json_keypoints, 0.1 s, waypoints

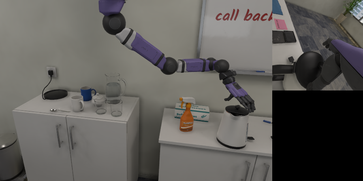R -429 -514 152, -1 -12 -99, -100 9 0, 93, tips 15 -33 108, 21 128 102, 4 130 105, -12 129 103, -31 122 80. Base. Camera -927 518 607, 77 -54 -35, -57 -82 1
{"arm": {"points": [-428.0, -499.2, 271.2, -373.0, -518.7, 152.1, -485.6, -508.4, 152.1], "thumb": [14.9, -33.4, 107.8], "index": [21.2, 127.6, 101.7], "middle": [4.0, 129.8, 105.0], "ring": [-12.4, 128.9, 102.6], "little": [-31.0, 121.7, 79.9]}, "base": [0.0, 0.0, 0.000]}

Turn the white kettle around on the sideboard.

{"arm": {"points": [-425.7, -499.3, 254.5, -376.4, -531.3, 135.6, -484.4, -497.8, 135.6], "thumb": [14.8, -29.2, 110.6], "index": [21.2, 125.6, 103.2], "middle": [4.0, 128.3, 106.3], "ring": [-12.4, 127.9, 103.6], "little": [-30.7, 121.2, 80.6]}, "base": [0.3, -0.2, 0.001]}
